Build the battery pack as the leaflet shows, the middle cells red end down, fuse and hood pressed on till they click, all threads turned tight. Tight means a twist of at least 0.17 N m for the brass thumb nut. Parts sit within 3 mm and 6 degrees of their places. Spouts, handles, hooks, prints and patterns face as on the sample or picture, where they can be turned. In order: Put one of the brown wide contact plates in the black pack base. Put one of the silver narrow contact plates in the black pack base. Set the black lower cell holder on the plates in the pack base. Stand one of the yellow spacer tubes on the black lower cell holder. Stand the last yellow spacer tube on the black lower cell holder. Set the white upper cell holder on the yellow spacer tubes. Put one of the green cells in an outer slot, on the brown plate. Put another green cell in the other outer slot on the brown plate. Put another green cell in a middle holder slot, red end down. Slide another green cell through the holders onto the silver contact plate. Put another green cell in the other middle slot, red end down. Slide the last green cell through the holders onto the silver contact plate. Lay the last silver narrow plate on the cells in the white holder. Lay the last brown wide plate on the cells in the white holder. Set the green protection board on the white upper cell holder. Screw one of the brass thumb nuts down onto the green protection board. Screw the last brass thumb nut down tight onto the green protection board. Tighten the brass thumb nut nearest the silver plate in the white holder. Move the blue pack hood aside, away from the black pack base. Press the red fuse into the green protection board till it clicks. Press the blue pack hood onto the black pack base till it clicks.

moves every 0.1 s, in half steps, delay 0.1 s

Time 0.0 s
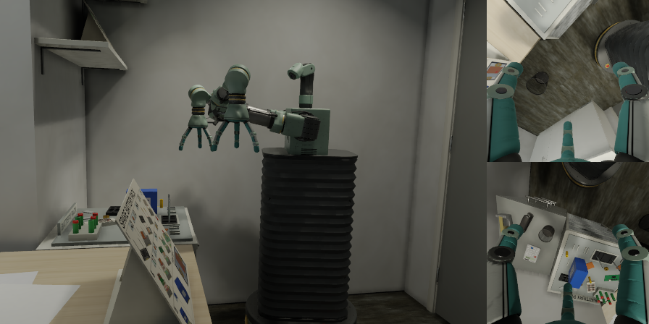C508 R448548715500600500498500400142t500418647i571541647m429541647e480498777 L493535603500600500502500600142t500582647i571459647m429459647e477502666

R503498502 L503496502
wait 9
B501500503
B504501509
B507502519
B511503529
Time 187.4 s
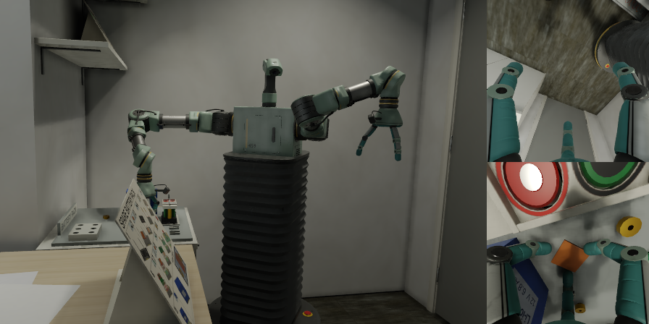C508 R402615649500600500445500417052t500466636i530517636m471517636e383520707 L616535582500600500407500536142t500582647i571459647m429459647e551502589

R502500501t500504499i494497498m506497498
Rt500501500i496498499m504499499
R502502504t500499500i495499498m505498498
Rt500500499i494498498m506498498
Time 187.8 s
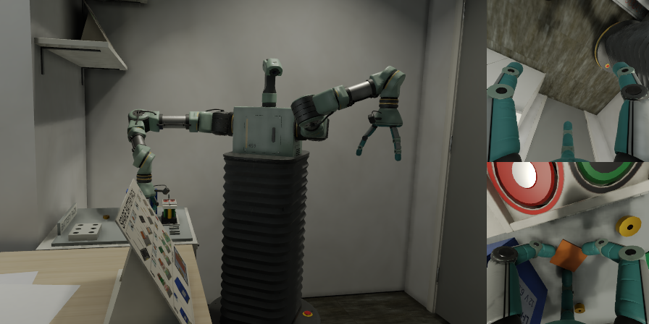C508 R402615649500600500444500417047t500471635i529515636m471515636e383520707 L616535582500600500407500536142t500582647i571459647m429459647e551502589

Rt500502499i493498498m507498498
Ri492497497m508497497
hold
Rt500501500
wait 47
R502476504
R505448504
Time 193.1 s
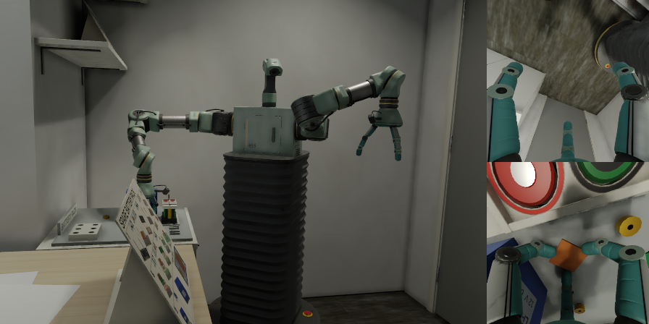C508 R402615649500600499445499417045t500473634i529514635m471514635e383520707 L616535582500600500407500536142t500582647i571459647m429459647e551502589

R509410502500504500500
R519386502501514498500
R537382500501530496500
R559392501503548492500
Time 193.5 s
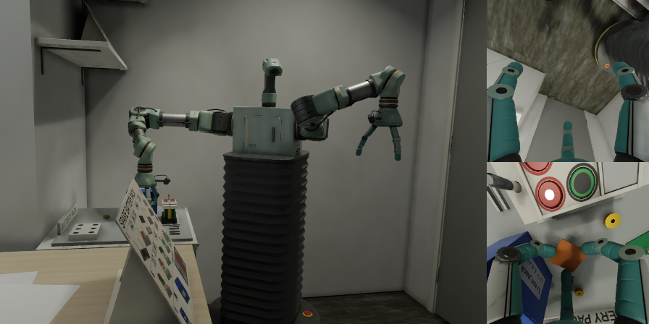C508 R404600649501600500440500420045t500472634i529514635m471514635e383515712 L615535582500600500407500536142t500582647i571459647m429459647e551502589

R583416499506570489500
R598438498510586487500
R603464499510588487500
R593486499508580489500
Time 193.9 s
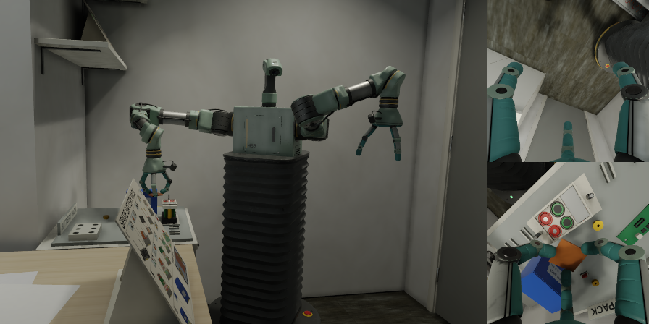C508 R415589649506600501416506446045t500472634i529514635m471514635e384512711 L616535582500600500407500536142t500582647i571459647m429459647e551502589

R572510501507560490500
R546526502505542494500
R524528501
R510522503e503502482
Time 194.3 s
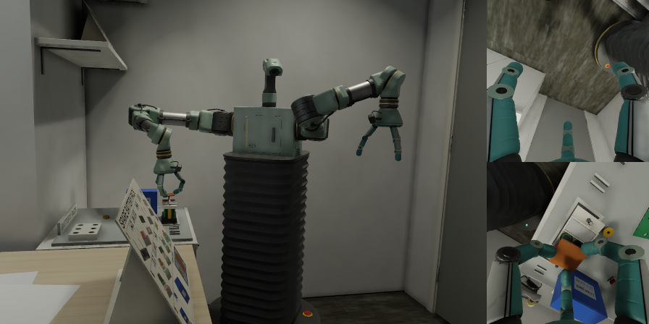C508 R427591648512599502403512477045t500472634i529514635m471514635e384514705 L616535582500600500407500536142t500582647i571459647m429459647e551502589

R504512501e502498487
R502506501e502496491
Re501504496
hold
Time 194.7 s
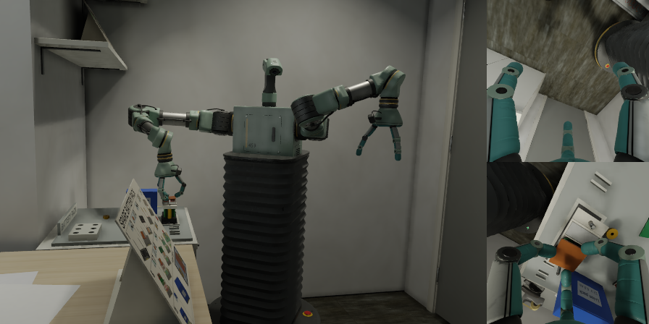C508 R427593648512599502403512478045t500472634i529514635m471514635e384514704 L616535582500600500407500536142t500582647i571459647m429459647e551501589

hold
hold
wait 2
R500502503501502498500
R499504502502504497500
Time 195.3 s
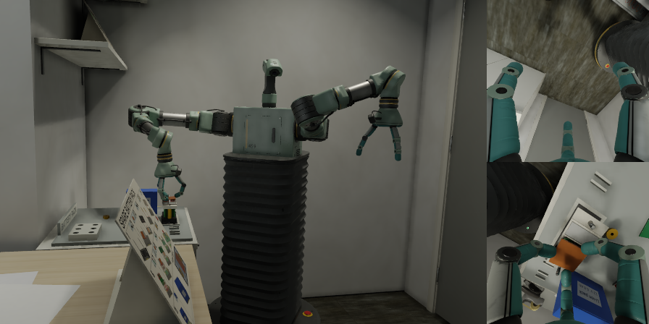C508 R427593648512599502403512478045t500472634i529514635m471514635e384515704 L616535582500600500407500536142t500582647i571459647m429459647e552502589

R499504502
R500504500
hold
Rt500501499
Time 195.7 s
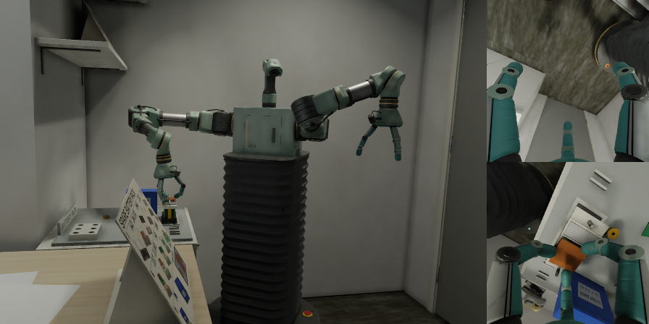C508 R427594648513599503403514480045t500472634i529514635m471514635e384515704 L616535582500600500407500536142t500582647i571459647m429459647e552502589

Rt500499500i494499498m507499498
Rt500497500i497501498m503501498
Rt500496499i499502497m501502497
Rm501503497
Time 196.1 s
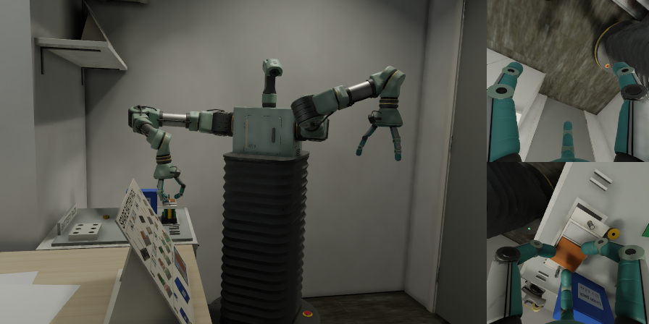C508 R427595648513599503403514480047t500471634i529514635m471514635e384515704 L616535582500600500407500536142t500582647i571459647m429459647e552502589

Rt500498499i499502498
hold
Ri498501499m502501499
Rm502500499
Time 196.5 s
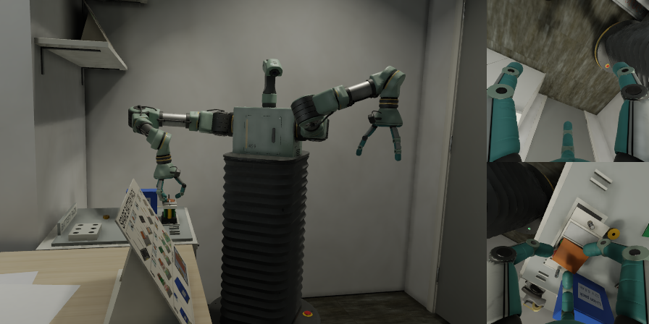C508 R427595648513599503403514480050t500468633i529516633m471517633e384515704 L616535582500600500407500536142t500582647i571459647m429459647e552502589

Rm503500499
Ri497500499
Rm503499499
hold
Ri496499499m504499499
R502494501m504499499
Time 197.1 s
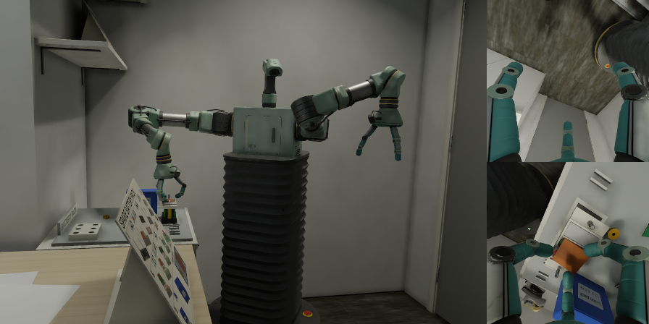C508 R427595648513599503403514480051t500468633i529517633m471517633e384515704 L616535582500600500407500536142t500582647i571459647m429459647e552502589

R502490501t500496504i500501504m500501505
R502486501t500497504i500501505m500501506
R502484501i501502505m499501505
R502484501i502500502m499500501
R500484503m499500499
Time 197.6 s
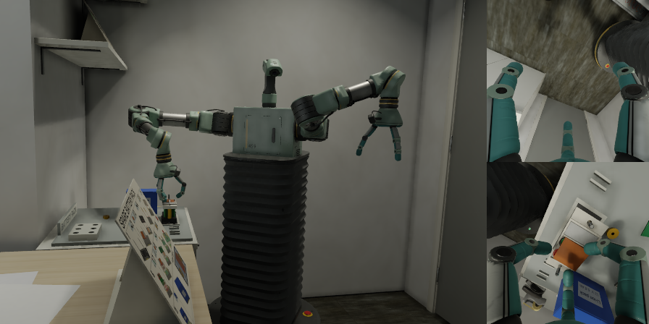C508 R427593648513599503403514480054t500465637i530518638m470518638e384515704 L616535582500600500407500536142t500582647i571459647m429459647e552502589

R500486503i501500499m499500499
R502488501t500499500
Rt500499501
R502494501
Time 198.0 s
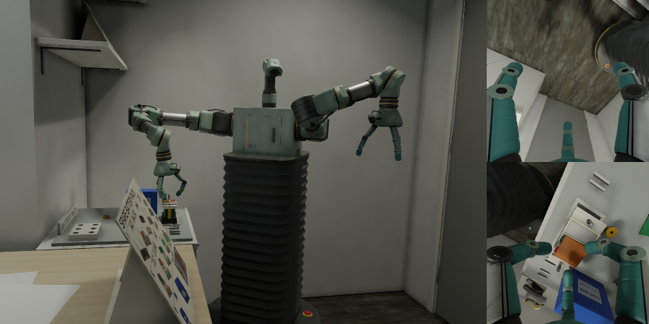C508 R427591648513599503403514480056t500465637i531518638m469518638e384514705 L616535582500600500407500536142t500582647i571459647m429459647e552502589

hold
hold
R496492479494500508500t500499501i502501502m498501502
R491490458491500516500
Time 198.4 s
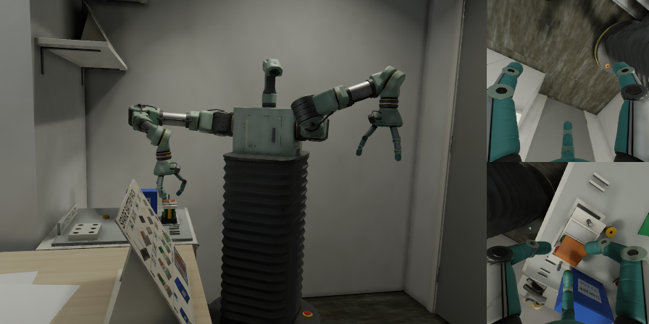C508 R427591648513599503403514480056t500464638i531518638m469518638e384514705 L616535582500600500407500536142t500582647i571459647m429459647e552502589

R488496446490500520500t500499501
R489504452491500518500t500499501
R494510468t500499501
R496510485t500499501
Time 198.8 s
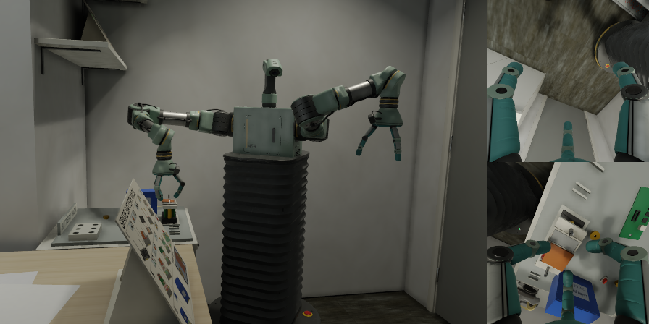C508 R424591640504600498402504480060t500463639i533520639m467519640e385513699 L616535582500600500407500536142t500582647i571459647m429459647e552502589

hold
R500504503
hold
R502500501
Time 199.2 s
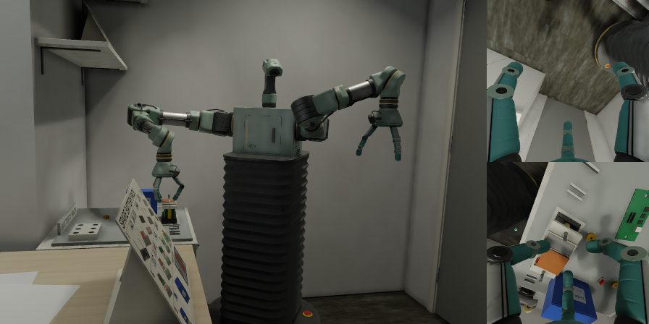C508 R424592639503600497402502480061t500462640i533520639m467519640e385513697 L616535582500600500407500536142t500582647i571459647m429459647e552502589

hold
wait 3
R502500504
R502502504
R502504504
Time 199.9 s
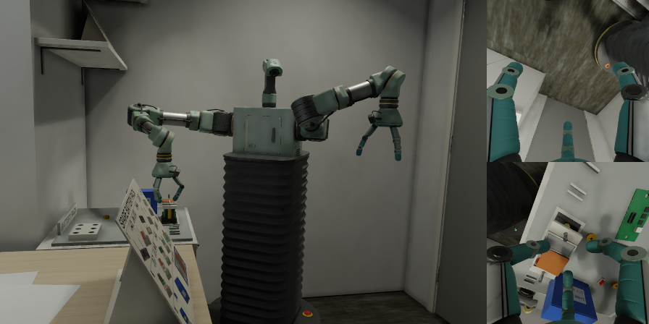C508 R424593639503600497402502480061t500462640i533520639m467519640e385513697 L616535582500600500407500536142t500582647i571459647m429459647e552502589

hold
R506500502
R508498503
R512498504
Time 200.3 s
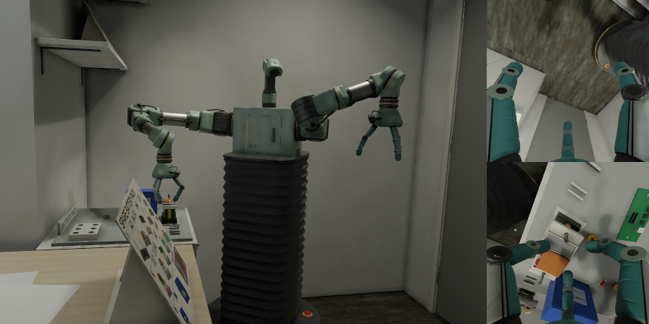C508 R425593639503600497402502480061t500462640i533520639m467519640e385514697 L616535582500600500407500536142t500582647i571459647m429459647e552502589

R514496505
R515496504
R513496502
R510498503
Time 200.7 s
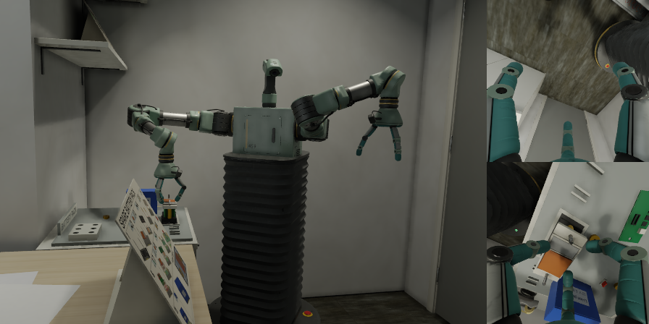C508 R426593640503600497402502480061t500462640i533520639m467519640e385514696 L616535582500600500407500536142t500582647i571459647m429459647e552502589

hold
hold
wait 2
R499494502
R497488500
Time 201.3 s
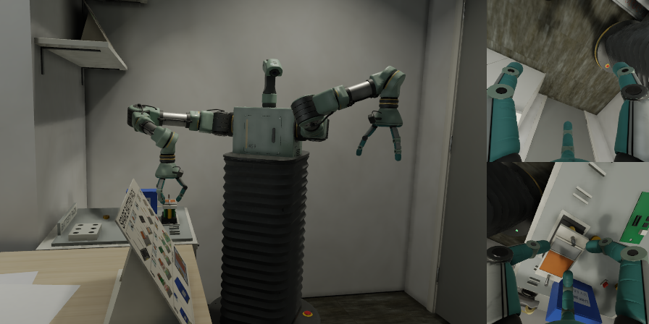C508 R427593640503600497402502480061t500462640i533520639m467519640e385514696 L616535582500600500407500536142t500582647i571459647m429459647e552502589

R497482500
R499478502
R500478503
R502480501
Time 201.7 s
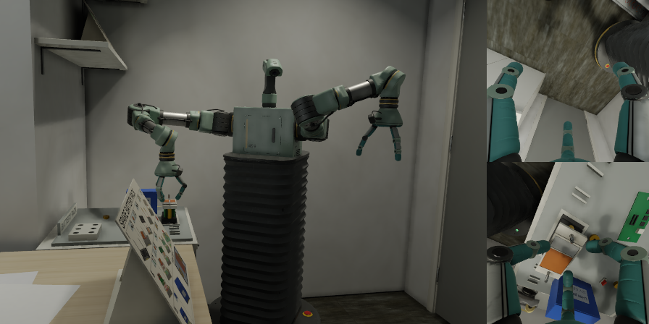C508 R427591640503600497402502480061t500462640i533520639m467519640e385513696 L616535582500600500407500536142t500582647i571459647m429459647e552502589

R502486501
hold
hold
hold
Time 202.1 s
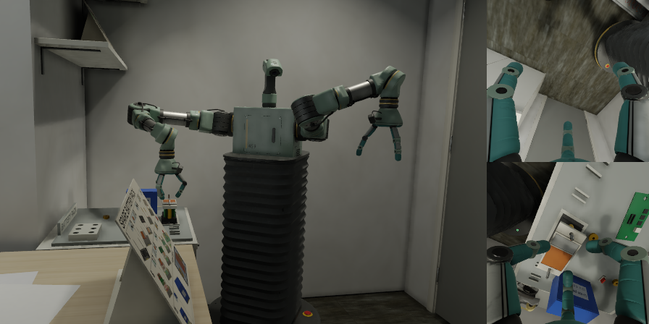C508 R427589640503600497402502480061t500462640i533520639m467519640e385512697 L616535582500600500407500536142t500582647i571459647m429459647e552502589

R500478500t500502498i496497495m504498495
R494462495499498502500t500512493i489493493m510494493
R483460482500494503500t500512493i489494494m510494494
R468476466500488503500t500508495i491495497m509495497
R450504443502480501500e509490464
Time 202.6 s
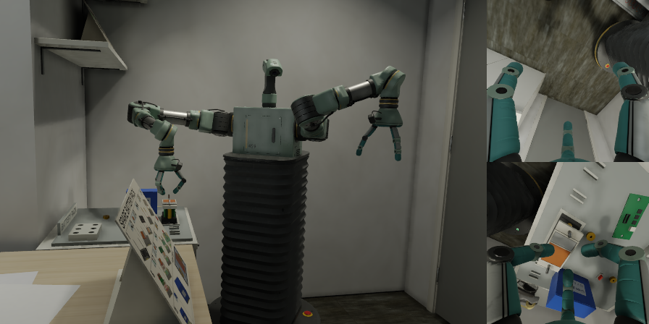C508 R425585638502600497402501478038t500473634i523514633m476514633e386509696 L616535582500600500407500536142t500582647i571459647m429459647e552502589

R432528424502474501500t500502500i495497500m505497500
R417546411502470501500t500502500i496497500m504497500
R410554403502468504500t500503500i497498500
R408556402502466504500t500503500i500500499m500500499
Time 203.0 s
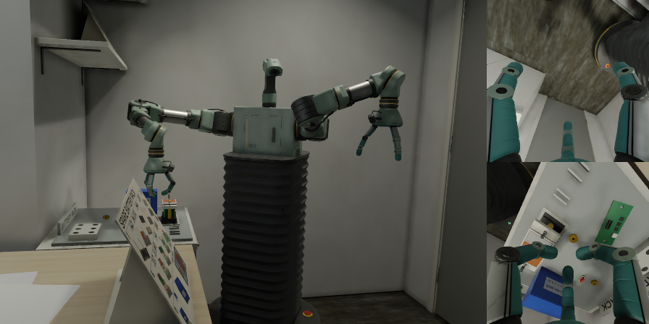C508 R416588628502600499406501467029t500475633i518511633m482511633e387509691 L616535582500600500407500536142t500582647i571459647m429459647e552502589

R412554404500468503500t500507497i494497496m506497496
R422556417500472503500t500503500i499500500m501500500
R437558433499476504500t500505497i493496496m507496496
R459556457t500510494i486492490m514492490
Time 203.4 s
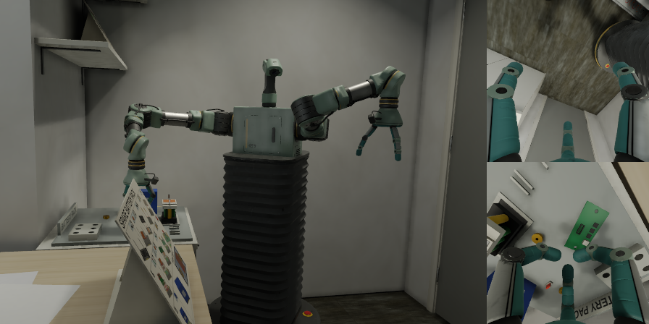C508 R402597613501600500413501451019t500481631i515508631m485509631e391514679 L616535582500600500407500536142t500582647i571459647m429459647e551502589

R478552476499490502500t500500501i502501502m498501502
R492538491i507504505
R497526498
R502514501
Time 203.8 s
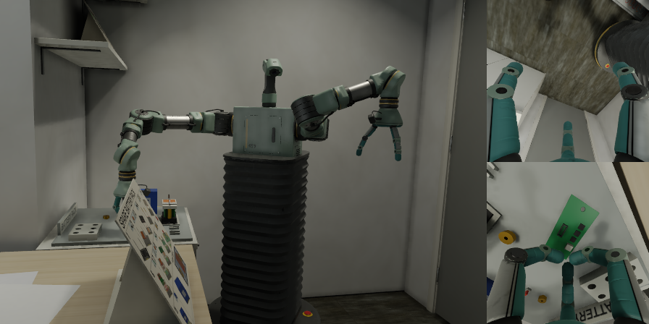C508 R396606607500600500417500445014t500483631i512507630m488507631e393519672 L616535582500600500407500536142t500582647i571459647m429459647e552501589

R502506501
hold
hold
hold
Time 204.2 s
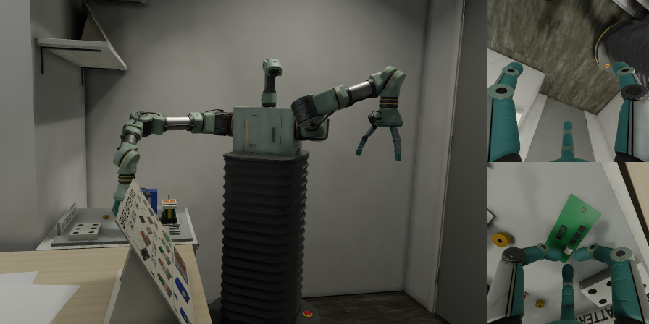C508 R396608607500600500417500445021t500481632i516509632m484509633e394521672 L616535582500600500407500536142t500582647i571459647m429459647e552501589

R500498503
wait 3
R500510503
R500522503
R500530503
R500528503t500504500i497498500m504498500
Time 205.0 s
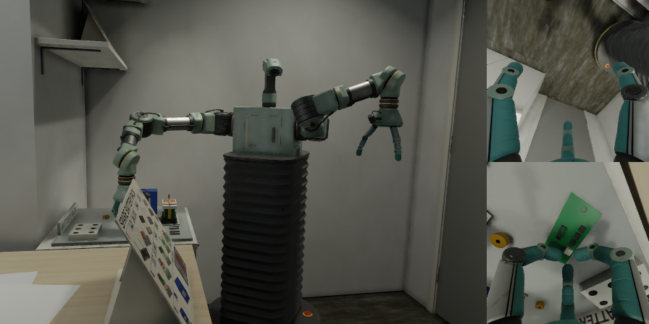C508 R396610607500600500417500445021t500481632i516509632m484509633e394522672 L616535582500600500407500536142t500582647i571459647m429459647e552501589

R502520501t500505500i496498500
Rt500505500i496498500m504497500
Rt500504500i496498500m504497500
Rt500504500i498499500m502499500
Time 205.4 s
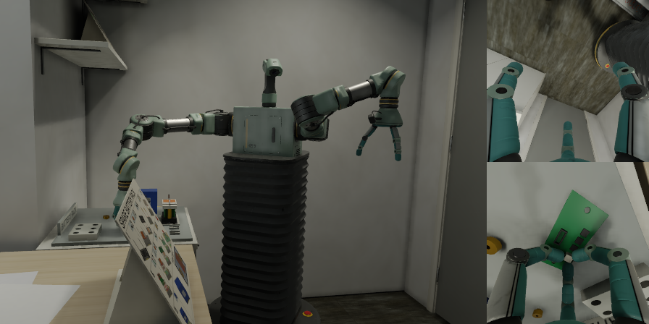C508 R396614607500600500417500445013t500486632i513508632m487507633e394524671 L616535582500600500407500536142t500582647i571459647m429459647e552502589

Rt500499500i499500500
Rt500502497i495497496m506497495
R500500503t500506495i489494492m511494491
Rt500510493i486492489m515492488
Rt500509494
hold
R504484508500502500500
R510458517500504500500
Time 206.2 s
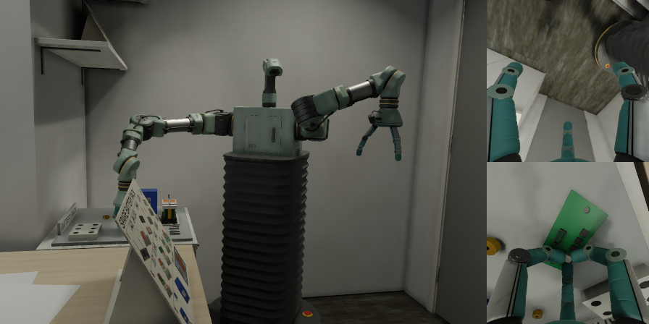C508 R396614607500600500417500445010t500488631i512506632m488506632e394524671 L616535582500600500407500536142t500582647i571459647m429459647e552502589

R526430539500510500500
R545408571500518500500
R564402602500526500500
R577404624500530500500
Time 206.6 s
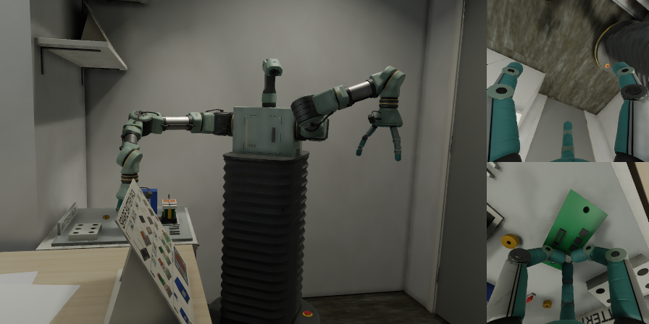C508 R399607612500600500414500448010t500488631i512506632m489506632e391519677 L616535582500600500407500536142t500582647i571459647m429459647e552501589

R583410634500532500500
R586416636500534500500
R581426630500532500500
R574440618501530498500
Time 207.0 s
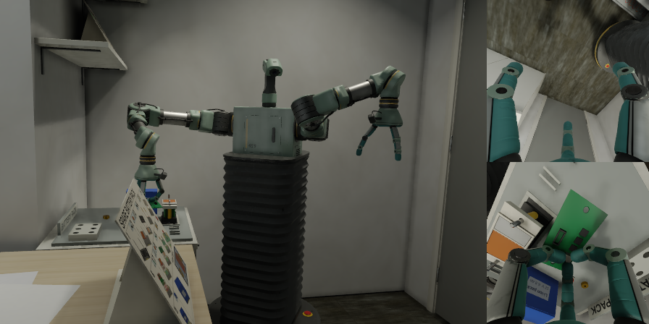C508 R413591634499600499406499466010t500488631i512506632m489506632e385510698 L616535582500600500407500536142t500582647i571459647m429459647e552502589

R560466594503524500500e493492550
R544496568503518500500e495502531
R526516542e498506509
R513522522
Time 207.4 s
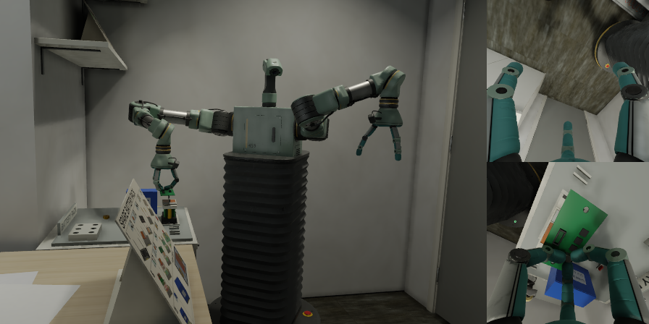C508 R421585648499600499403499477010t500488631i512506632m489506632e384510705 L616535582500600500407500536142t500582647i571459647m429459647e552501589

R506516509
Rt500508495i485493489
R503504502
hold
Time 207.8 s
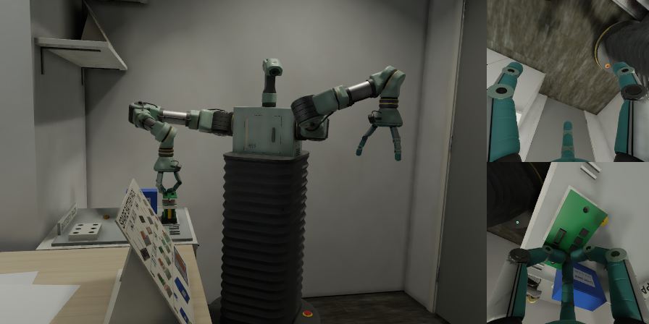C508 R423589650500600500402500479010t500488631i512506632m489506632e384511706 L616535582500600500407500536142t500582647i571459647m429459647e551502589

hold
R502498501
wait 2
R499498502
R499500502501502498500
R499504502
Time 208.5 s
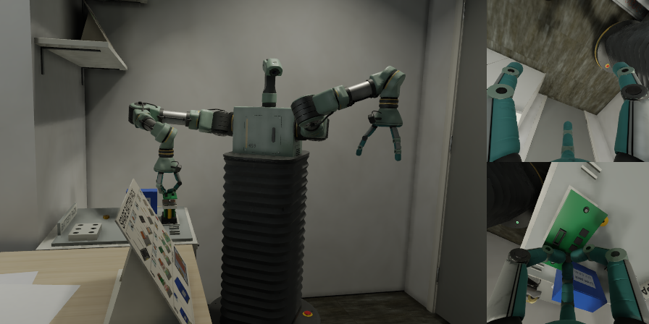C508 R423589650500600500402500479010t500488631i512506632m489506632e384511706 L616535582500600500407500536142t500582647i571459647m429459647e551502589

R499508502
R499510502
R500512503
R502512501
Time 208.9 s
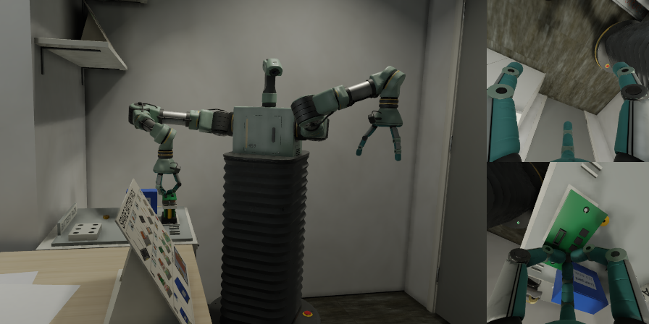C508 R422591650500600501402501480010t500488631i512506632m489506632e384512705 L616535582500600500407500536142t500582647i571459647m429459647e551502589

R502512501
R502512501
R502512501
R502510501i484494488
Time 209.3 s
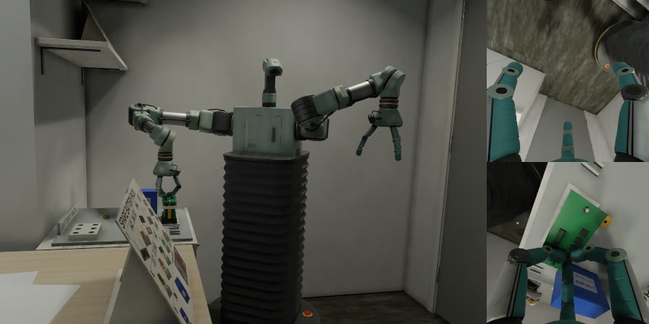C508 R422593650500600501402501480010t500488631i512506632m489506632e384513705 L616535582500600500407500536142t500582647i571459647m429459647e551502589

hold
R502500501
hold
hold
